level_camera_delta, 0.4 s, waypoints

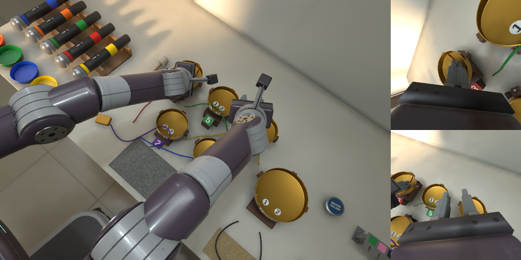R 208 564 337, 29 64 72, 96 -21 -20, 30. L 53 661 476, 29 73 63, -6 67 -74, 2. Camera 749, 9 91 40, 100 -10 0

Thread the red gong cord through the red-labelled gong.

R500500500 L496491496490510486498
